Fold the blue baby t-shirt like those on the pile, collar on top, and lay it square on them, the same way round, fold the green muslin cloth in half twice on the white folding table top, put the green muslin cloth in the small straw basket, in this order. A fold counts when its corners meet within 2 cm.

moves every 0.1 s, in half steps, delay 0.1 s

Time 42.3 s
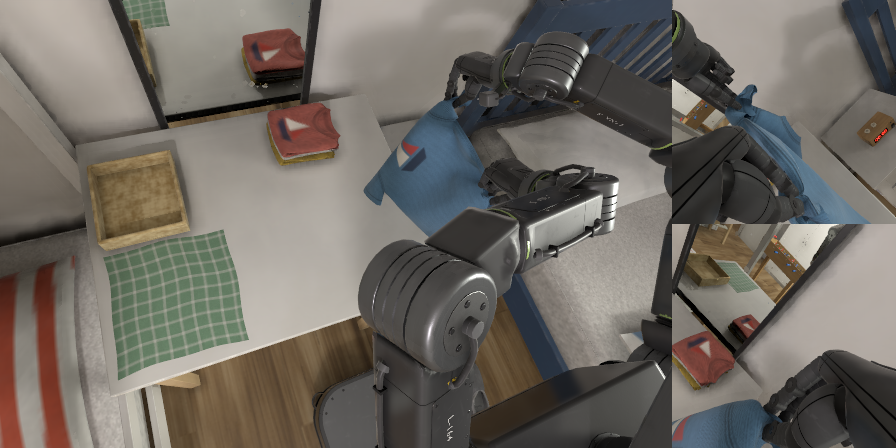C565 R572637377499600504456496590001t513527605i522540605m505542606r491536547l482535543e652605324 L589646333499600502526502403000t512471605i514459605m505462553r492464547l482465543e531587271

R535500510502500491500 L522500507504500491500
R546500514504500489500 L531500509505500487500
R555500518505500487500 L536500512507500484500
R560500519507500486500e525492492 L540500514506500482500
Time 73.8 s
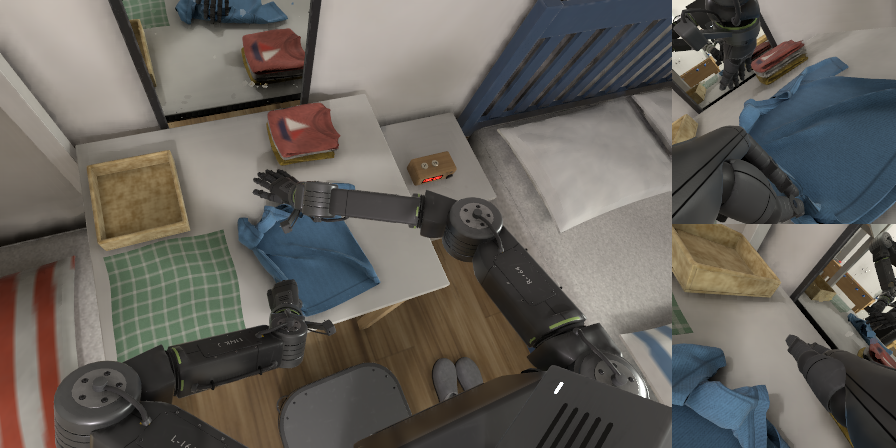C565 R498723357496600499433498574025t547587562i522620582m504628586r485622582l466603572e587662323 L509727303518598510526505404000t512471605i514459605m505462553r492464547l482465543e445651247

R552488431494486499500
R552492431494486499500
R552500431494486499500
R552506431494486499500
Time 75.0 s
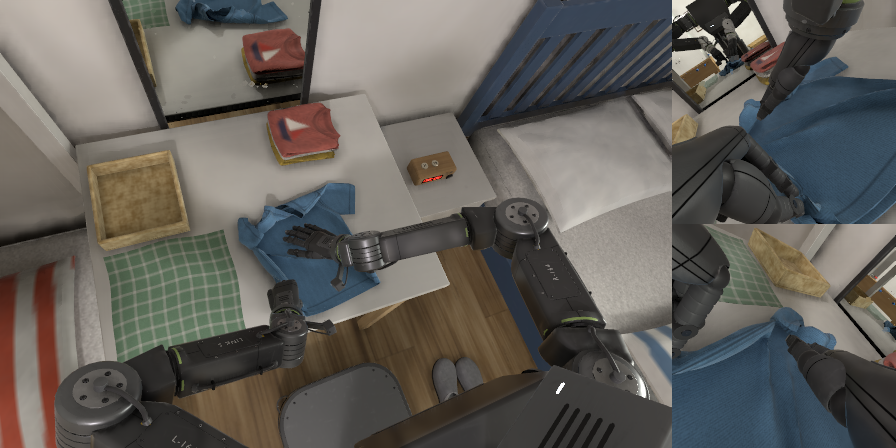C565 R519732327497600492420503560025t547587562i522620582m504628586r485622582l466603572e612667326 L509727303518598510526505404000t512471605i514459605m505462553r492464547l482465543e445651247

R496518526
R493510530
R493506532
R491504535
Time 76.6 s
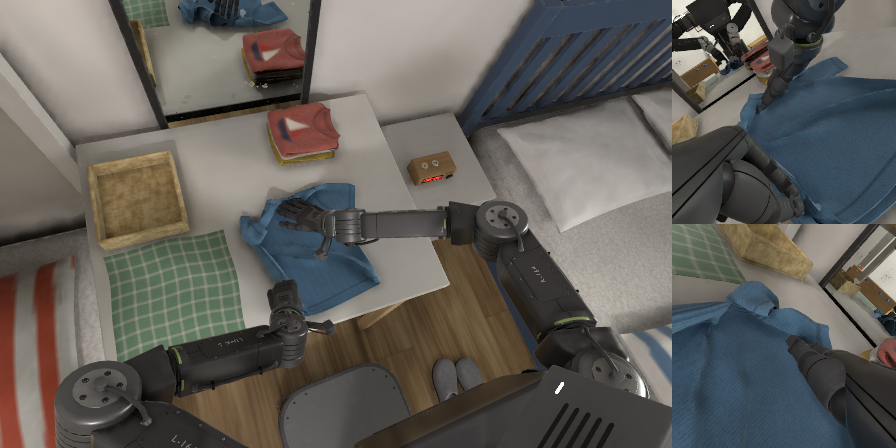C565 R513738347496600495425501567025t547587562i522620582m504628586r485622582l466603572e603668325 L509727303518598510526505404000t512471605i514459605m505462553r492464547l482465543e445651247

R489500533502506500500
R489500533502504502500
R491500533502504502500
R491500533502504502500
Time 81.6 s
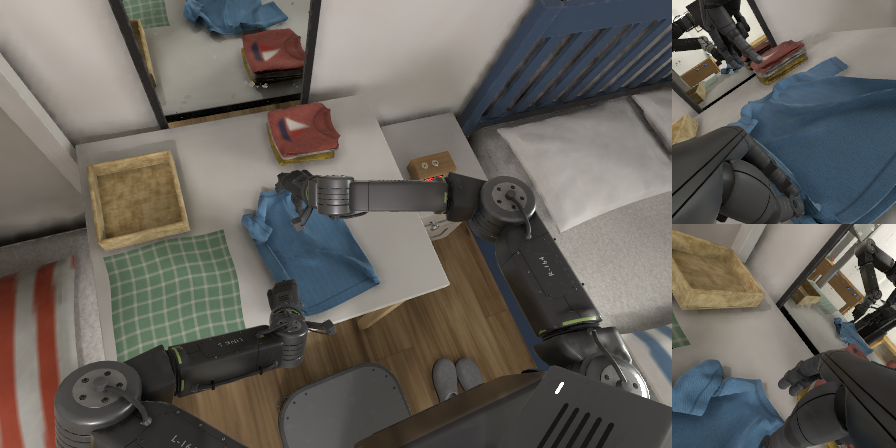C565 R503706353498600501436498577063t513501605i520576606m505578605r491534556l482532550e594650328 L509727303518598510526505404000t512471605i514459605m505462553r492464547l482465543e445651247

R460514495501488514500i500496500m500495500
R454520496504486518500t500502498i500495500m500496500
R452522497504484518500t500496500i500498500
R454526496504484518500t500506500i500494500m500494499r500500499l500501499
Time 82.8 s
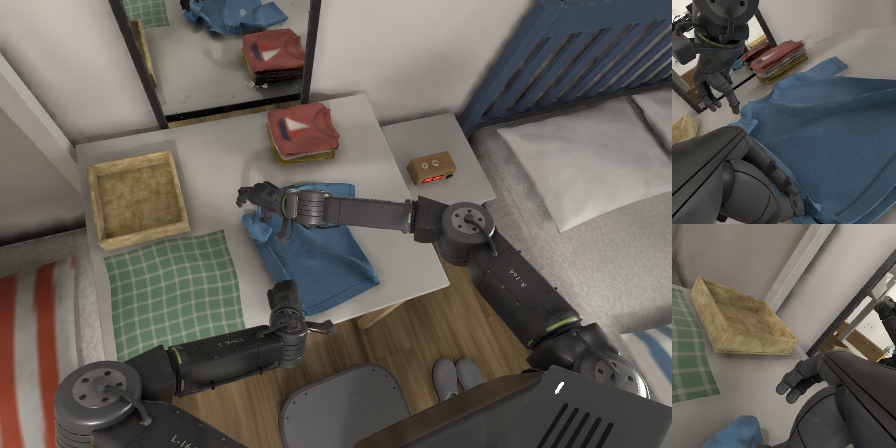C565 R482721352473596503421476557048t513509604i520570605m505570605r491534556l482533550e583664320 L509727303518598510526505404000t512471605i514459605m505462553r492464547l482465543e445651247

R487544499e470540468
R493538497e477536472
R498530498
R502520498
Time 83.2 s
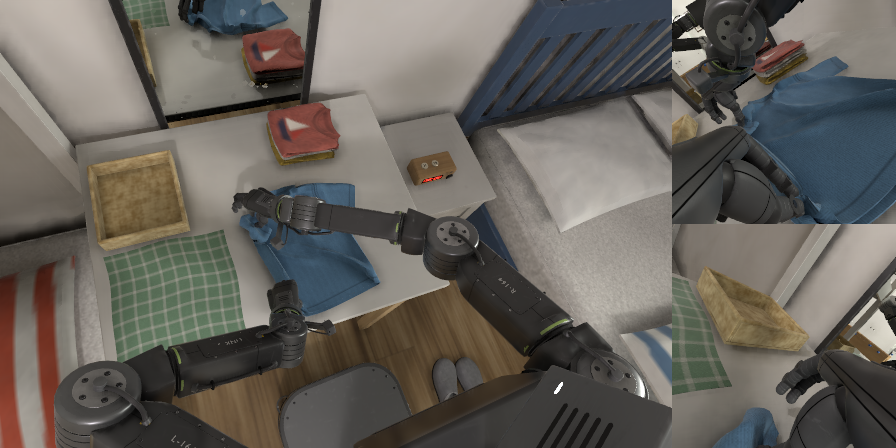C565 R478730352471596503421474555048t513509604i520570605m505570605r491534556l482533550e578670316 L509727303518598510526505404000t512471605i514459605m505462553r492464547l482465543e445651247

hold
Rt500499501
hold
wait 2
R502500498498502498500t499499500
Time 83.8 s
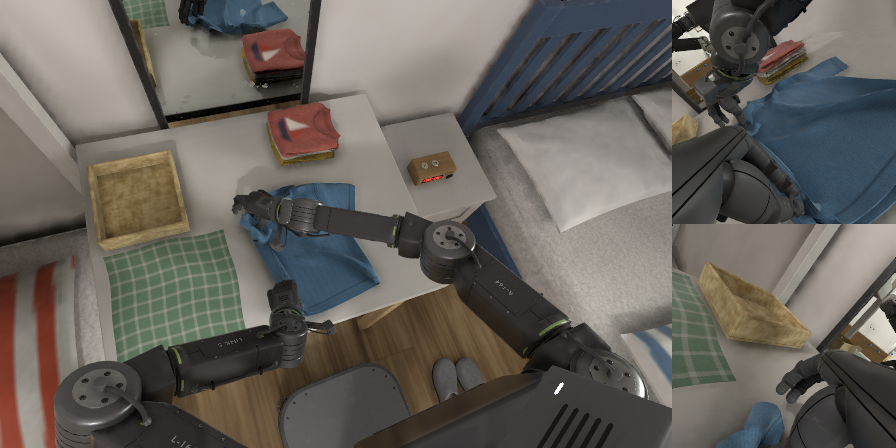C565 R478731352471596503421474555048t513509605i520570605m505570605r491534556l482533550e577671314 L509727303518598510526505404000t512471605i514459605m505462553r492464547l482465543e445652247

R502500498493502497500
R502502500488504494500
R502502500486506491500t500499500
R502504502483506489500
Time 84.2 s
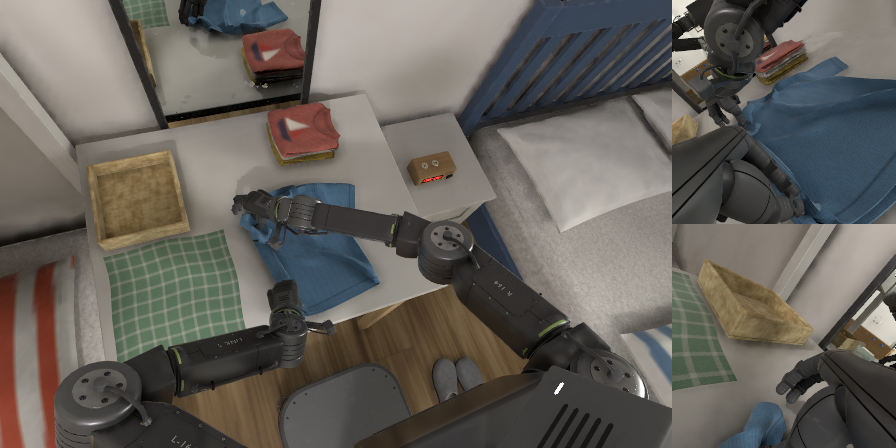C565 R478732352473596500421478557048t512509605i520570605m505570605r491534556l482533550e575671314 L509727303518598510526505404000t512471605i514459605m505462553r492464547l482465543e445652247

R500502500483506489500
R502502500486506491500t501498500
R501500496488504494500
hold
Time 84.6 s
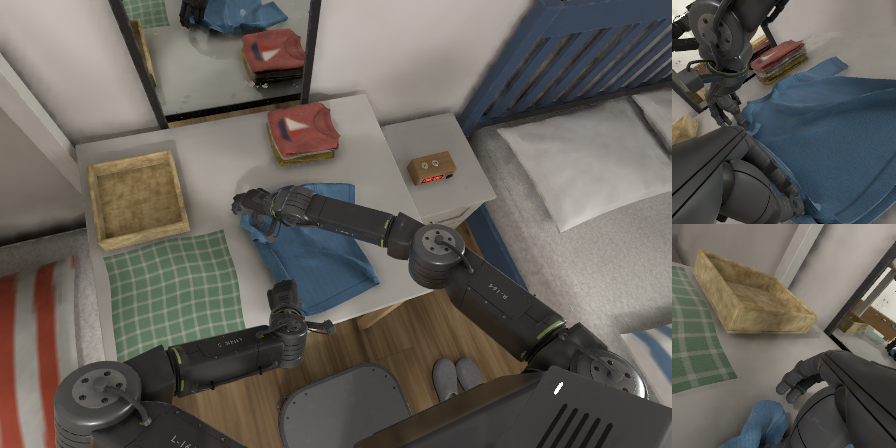C565 R478732353479597491422489562048t512509605i520570605m505570605r491534556l482533550e570669311 L509727303518598510526505404000t512471605i514459605m505462553r492464547l482465543e445652247

R503500497
Rt501499499
R503498497500500500500
hold
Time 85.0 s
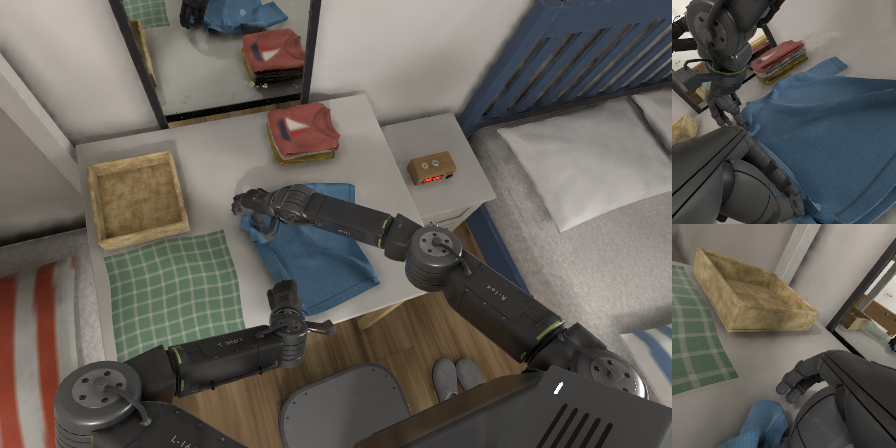C565 R478733352480597489422491562049t513509604i520570605m505570605r491534556l482533550e568669310 L509727303518598510526505404000t512471605i514459605m505462553r492464547l482465543e445652247

hold
R503498497500502500500t500505501i500495500m500495500
R503496497t500506501
Ri500495500m500495500
R505498497t500505500i500495500m500495500
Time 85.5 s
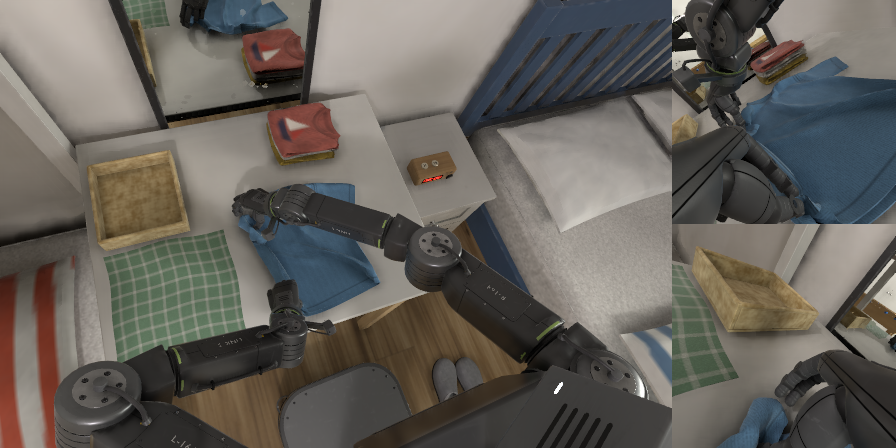C565 R478733352480597489423491563043t513511604i520566605m505567605r491534556l482533550e568669310 L509727303518598510526505404000t512471605i514459605m505462553r492464547l482465543e445652247

Rt499504500i500495500m500495500
Rt499504500i500495500m500495500
R503498497t499504500i500494500m500495500
Rt500505500i500495500m500495500
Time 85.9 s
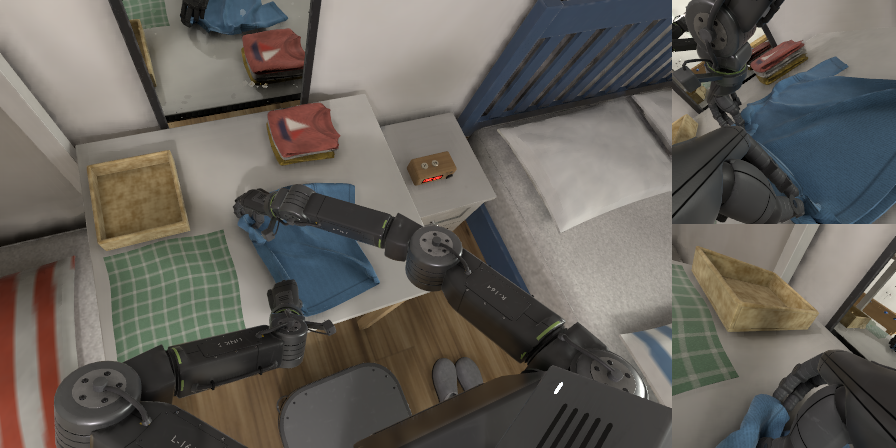C565 R478733352480597489423491563032t513516605i520560605m505560605r491534556l482533550e569669310 L509727303518598510526505404000t512471605i514459605m505462553r492464547l482465543e445652247

R503500497t500505500i500494500m500495500
Rt500505500i500494500m500495500
Rt500506500i500494500m500495500
R503498497t500506500i500494500m500495500
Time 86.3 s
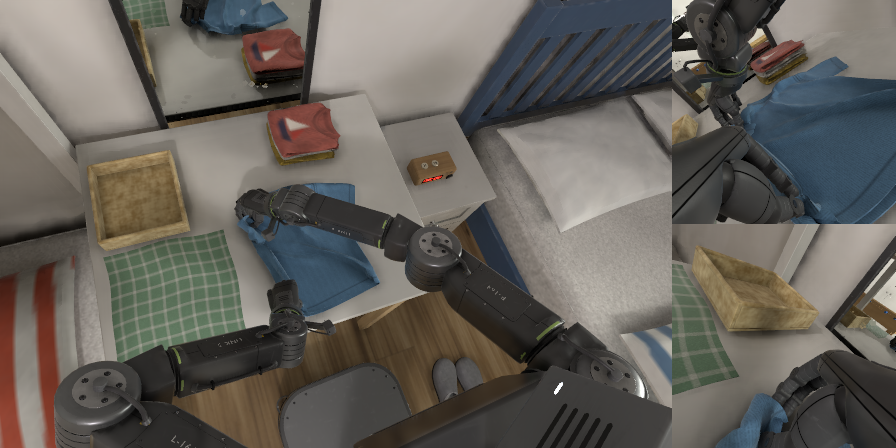C565 R478733352480597489423491563022t513520605i520554606m505555605r491534556l482533550e568669310 L509727303518598510526505404000t512471605i514459605m505462553r492464547l482465543e445652247

Rt499506500i500494500m500495500
Rt499506500i500494500m500495500
Rt500506500i500494500m500495500
Rt500507499i500493499m500495500
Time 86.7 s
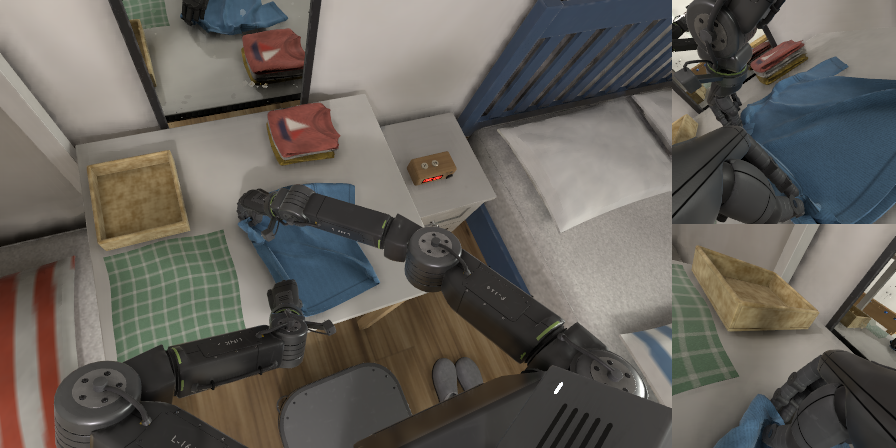C565 R478733352480597489423491563007t512527605i520546606m505548605r491534556l482533550e568669310 L509727303518598510526505404000t512471605i514459605m505462553r492464547l482465543e445652247

Rt500507499i500493498m500495500
Rt500507500m500495500
Rm500494500
Rt500504499m500495499
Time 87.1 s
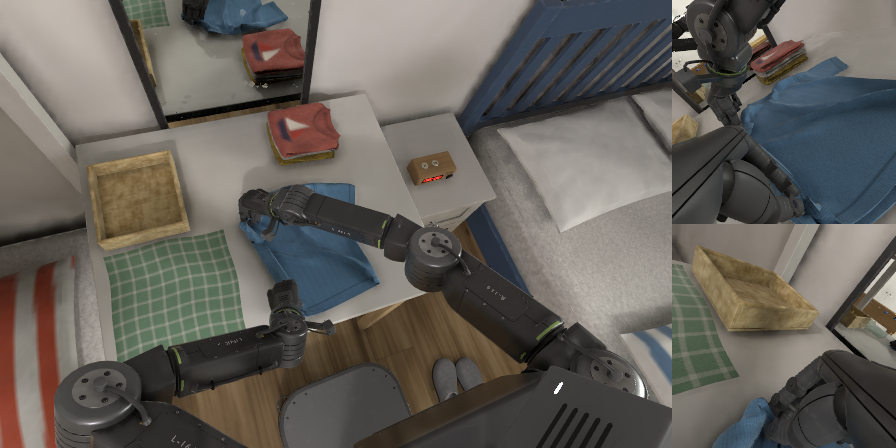C565 R478733352480597489423491563000t512530606i521541605m505544607r491534556l482533550e568669310 L509727303518598510526505404000t512471605i514459605m505462553r492464547l482465543e445652247

Rt501514495i497494497m499493496r500500499l501500499
Rt502523491i495490496m499489494r500500497l501500498
Rt503529487i494487494m498487492
Rl500500498
Rr500500498l500500498
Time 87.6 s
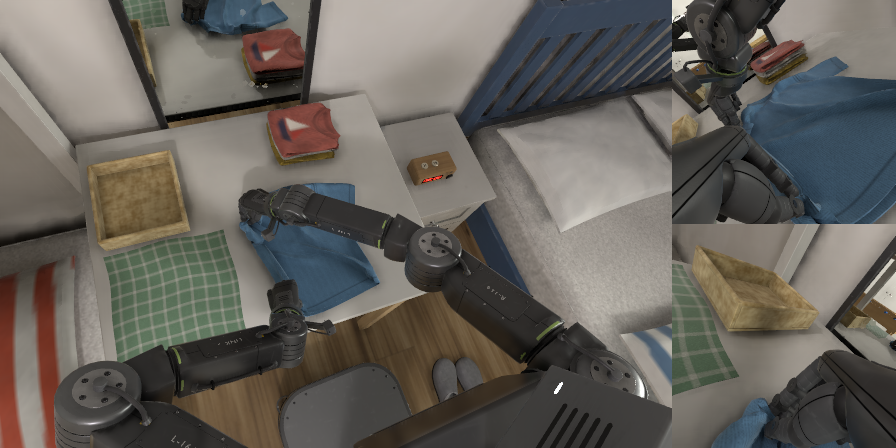C565 R478733352480597489423491563000t512531606i520541605m507542606r492534554l482533549e568669310 L509727303518598510526505404000t512471605i514459605m505462553r492464547l482465543e445652247

Rt503528488r500500498
Rr500500498l501500498
Ri494489495r500500498
R505496497r500500498l500500498
R507496494r500500498
Rr500501498l500500498
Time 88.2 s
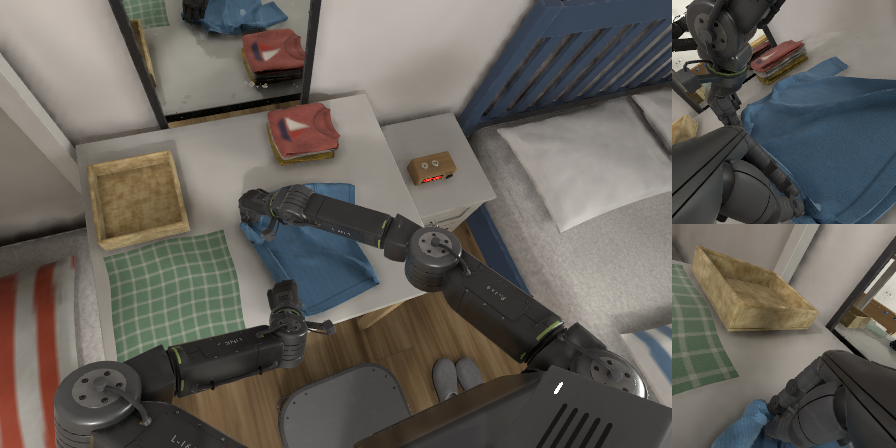C565 R478733352480597489423491563000t512531606i522540605m507542606r492533551l483533546e568669310 L509727303518598510526505404000t512471605i514459605m505462553r492464547l482465543e445652247

R505498497r500501498l500501498
hold
R503498497r500501499
Rl500501499
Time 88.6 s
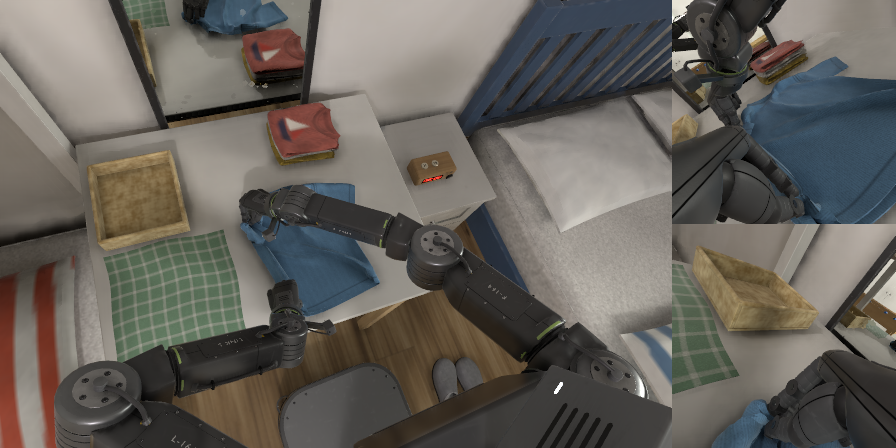C565 R478733352480597489423491563000t512531606i522539605m507542606r492534548l482534543e569669310 L509727303518598510526505404000t512471605i514459605m505462553r492464547l482465543e445652247

R503494497
R505490497498502500500r500501499
R505482497498504500500 L504498499498500502500
R505474497496508501500 L504496499499500504500
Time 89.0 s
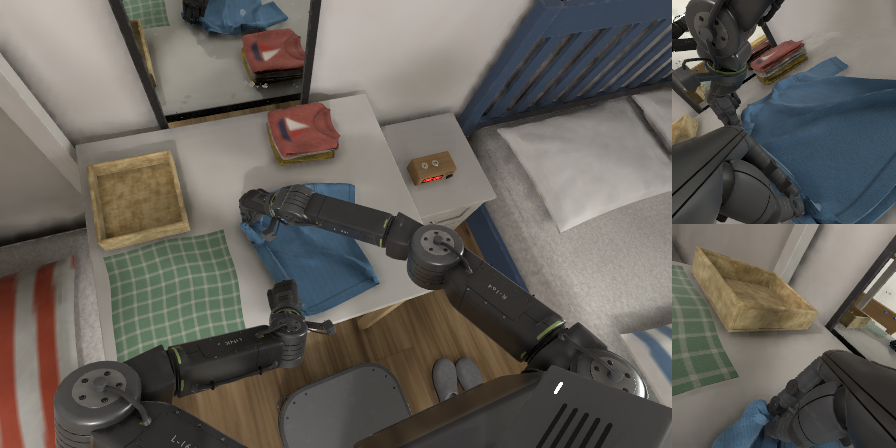C565 R478732352480597489423492563000t512531606i522539605m507542606r492535547l482535542e569669310 L509727303518598510526505404000t512471605i514459605m505462553r492464547l482465543e445652247

R508464498496512499500 L506494501497500507500
R512456499494516499500 L507494503496500509500e512488526
R518454500494522499500 L509494504496500511500
R525454501494528499500 L512496506495500513500
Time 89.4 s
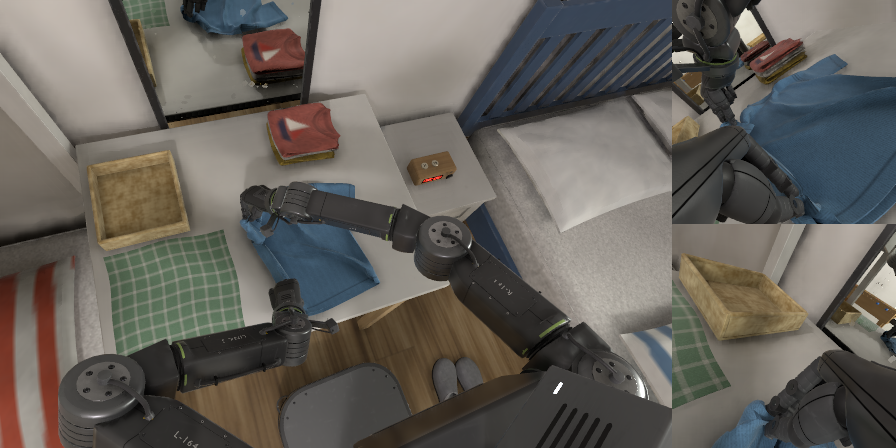C565 R479727352480597488428494569000t512531606i522539605m507542606r492536547l482535542e572666314 L509726303514599508526504403000t512471605i514459605m505462553r492464547l482465543e446651249

R531460501493532497500 L513496505495500513500
R536464504495534497500 L513496505495500513500
R540470505497534495500 L513496505497500513500
R543476507497534495500 L513498505497500513500
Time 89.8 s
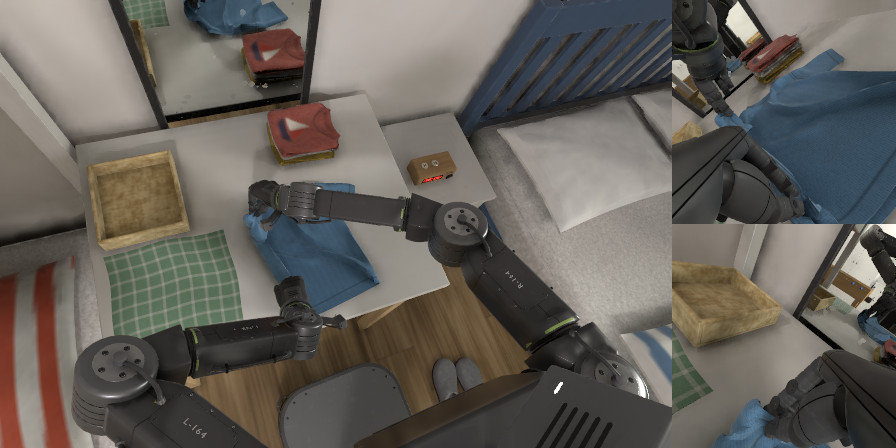C565 R484720353479597489442497581000t512531606i522539605m507542606r492536547l482535542e578661319 L511726304507600505526503403000t512471605i514459605m505462553r492464547l482465543e449649255

R545482508499532494500 L515498505496500511500
R541486509499530494500e520500508 L513500503496500509500
R534492507499524496500e512504506 L511498502497500507500
R526496504499518496500e509502502 L509500502497500507500
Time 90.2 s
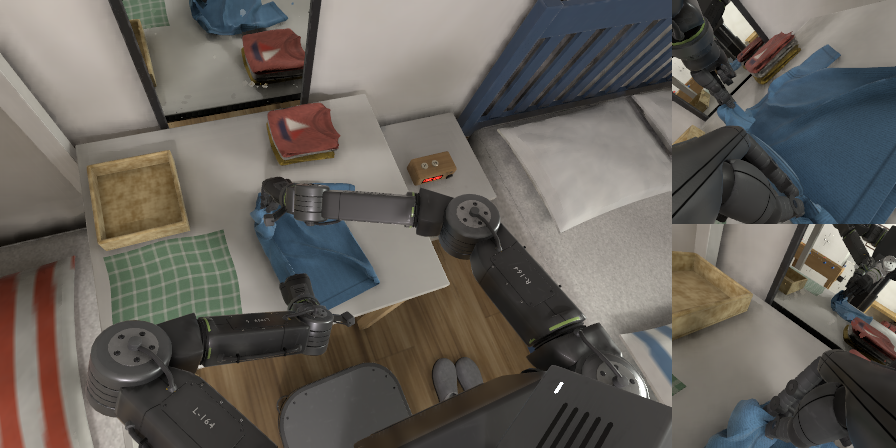C565 R491717355480598492458499591000t512531606i522539605m507542606r492536547l482535542e582659322 L512726305501600503525502403000t512471605i514459605m505462553r492464547l482465543e453649260

R519498502500512498500
hold
L504498499
hold
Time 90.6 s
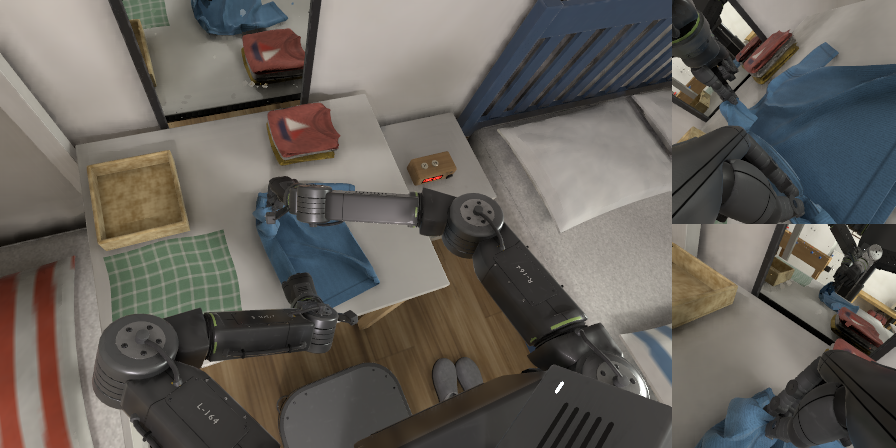C565 R493717356480598493464500593000t512531606i522539605m507542606r492536547l482535542e584659323 L513726305499600502525502403000t512471605i514459605m505462553r492464547l482465543e454649262

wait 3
R500500500
hold
hold
R502498498
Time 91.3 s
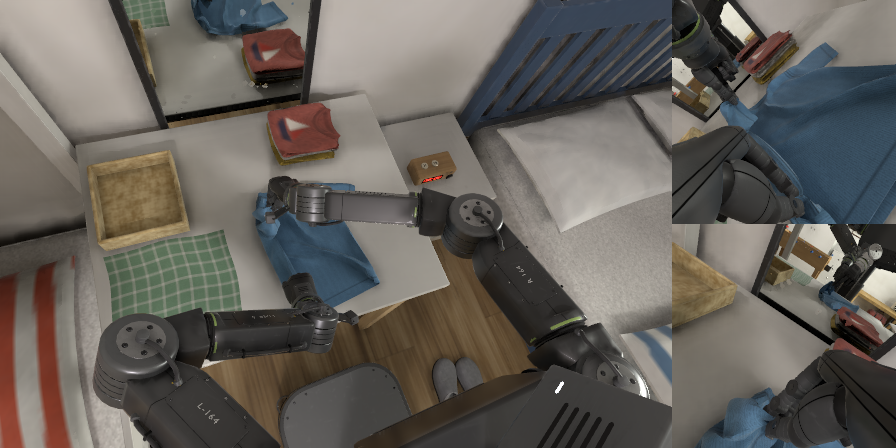C565 R493717356480598493464500593000t512531606i522539605m507542606r492536547l482535542e584659322 L513726305499600502525502403000t512471605i514459605m505462553r492464547l482465543e454649262

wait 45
R508500500500502500500
R513500501500506500500 L504500499
R521502503500508500500 L504502501
R526504504498512502500 L506504501
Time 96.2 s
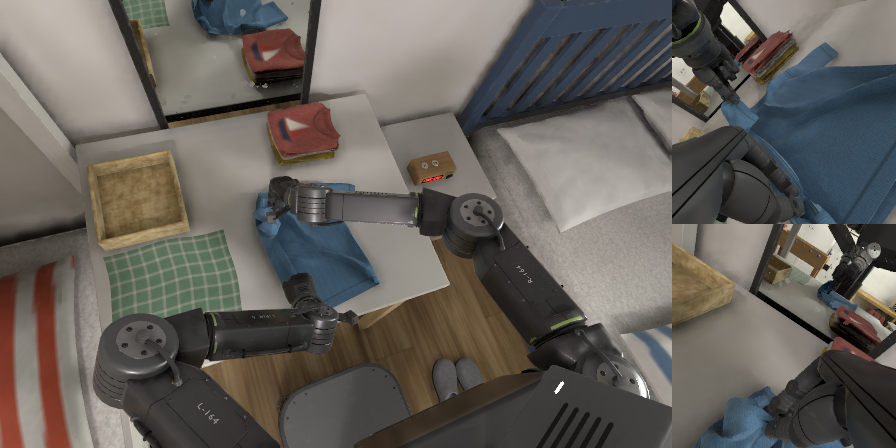C565 R494718356480598493466500594000t511531606i522539605m507542606r492536547l482535542e584659323 L513726305499600502525502403000t512471605i514459605m505462553r492464547l482465543e454649262

R535508509498514502500 L507504503
R539512510499518504500 L509506502
R543516511499518504500 L509508504
R543518509499518504500 L509510502
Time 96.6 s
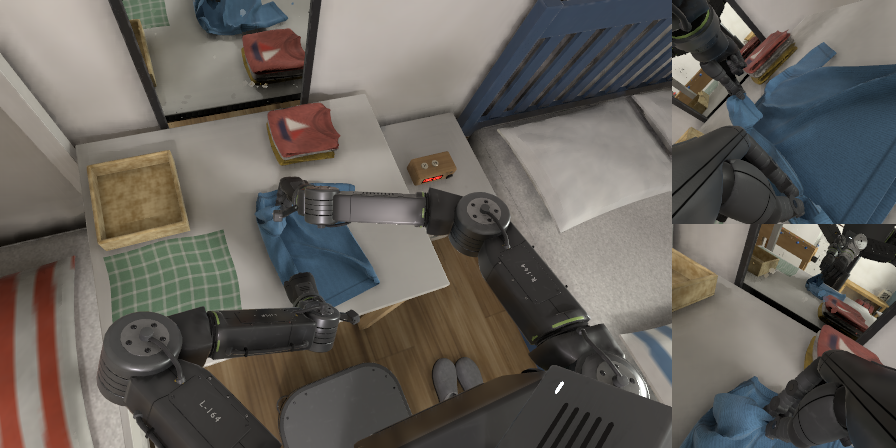C565 R498719357479597494472500596000t511531606i522539604m507542606r492536547l482535542e588660324 L514727306499600502525502403000t512471605i514459605m505462553r492464547l482465543e455650263

R541522509498516502500 L509510502
R539524508500514502500 L509510502
R537528508500512502500 L509510502
R534530507500512502500 L509512502
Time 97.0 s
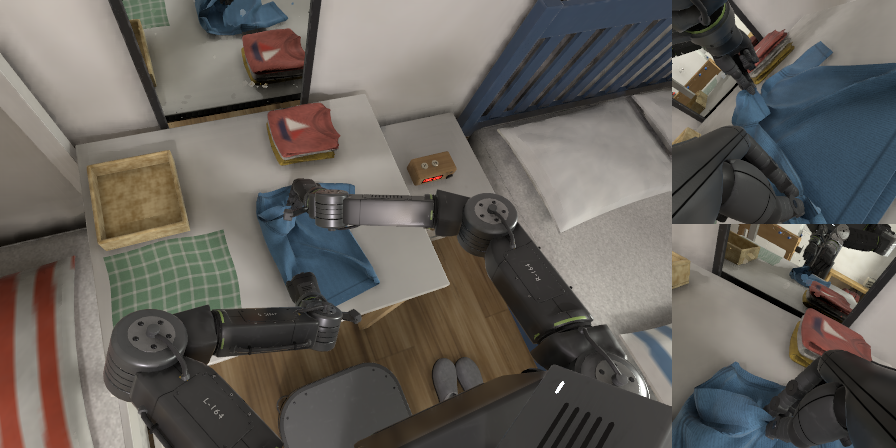C565 R505723359476597495482500598000t511531606i522539604m507542606r492536547l482535542e593662325 L515729307499600502525502403000t512471605i514459605m505462553r492464547l482465543e456652264

R530528506 L507510503
R525526503500508500500 L506510501e508504508
R517520502 L506508501e506502507
R513516501500504500500 L504506499e505502505
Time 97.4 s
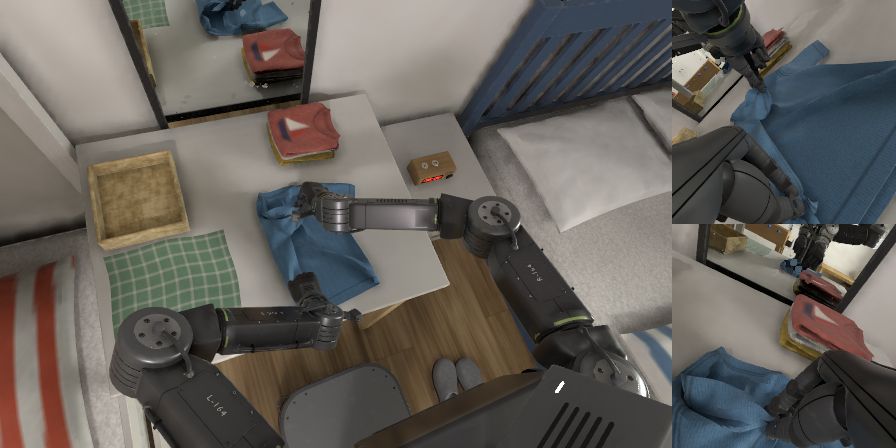C565 R510728361475597497488500599000t511531606i522539604m507542606r492536547l482535542e596664325 L516731307499600502525502403000t512471605i514459605m505462553r492464547l482465543e457653265

Le502502502
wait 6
L500500498
hold
hold
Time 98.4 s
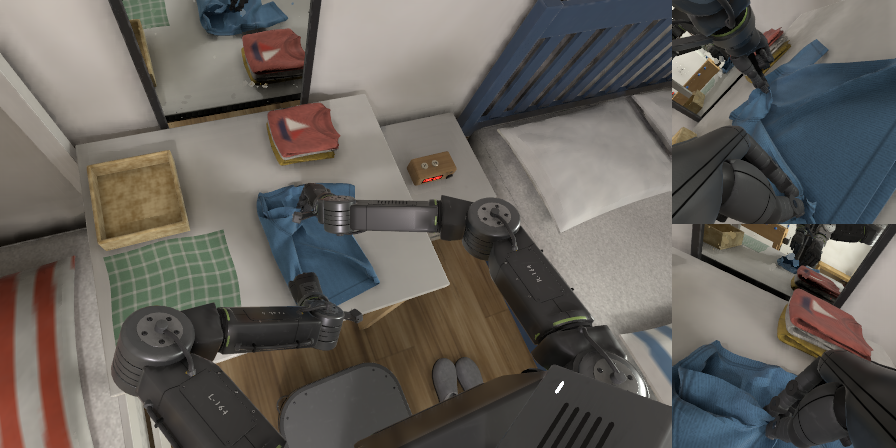C565 R511730361475597497489500599000t511531606i522539604m507542606r492536547l482535542e597666325 L516732307499600502525502403000t512471605i514459605m505462553r492464547l482465543e458653266

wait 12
R502504498m497488493 L502502500500498498500t503478492i504519491
R502510500t503516493i497498498m498496496r500499501l500500501 L502506500497498497500t502486495i502510496m500500502r500501501l500500501
R502512500t502497498i499513501m499511499r500499505l501499504 L502506498t501499498i500494500m500502506r500501503l501501504
R502512500t501485499i500522501m500520499l500499505 L502506498t500507499i498483501m500500507r500502507l500501505
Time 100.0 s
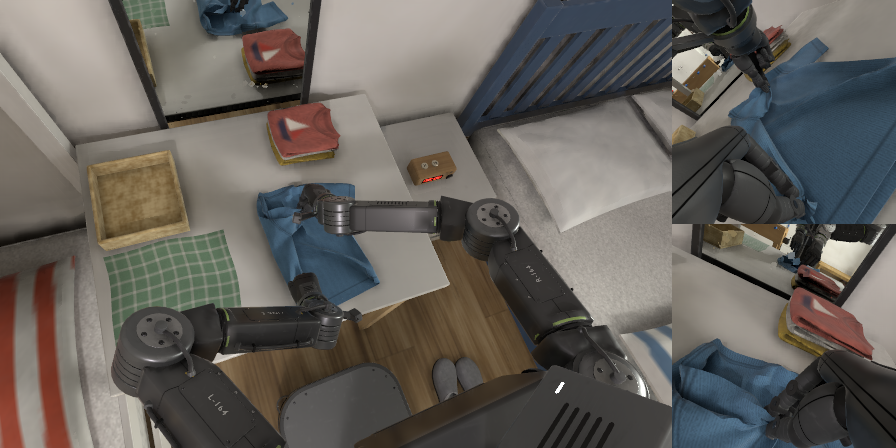C565 R511730361475597497489500599000t511531605i521539605m506543606r492535547l482535542e597666325 L516732307500600501526501403000t512472606i515460605m505462553r492464547l482465543e458654266

Rt502482500i499523500m499521500r500499507l500499504 L503502493t500508499i497481500m500500505l500501503
R503504497m499513500 L505502493t500509500m500500505
Rt500494500i499506500m499504500l500500501 L506500488t500504500i499494500l500500501
Rl501499503 L506500488i500499500m500500502r500500502
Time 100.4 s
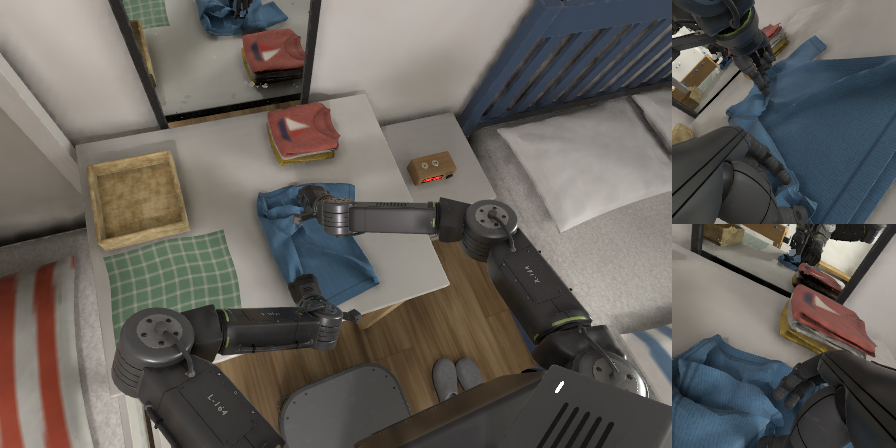C565 R512732361475597497489500599036t513515605i520563606m505564605r492534555l482534547e596667324 L517733307500600501526500404014t513479604i513441605m505463561r492466554l482466547e458654265

L505500487i500501500
L507500484l501501502
L508500480
R502498500 L509500475e503500503
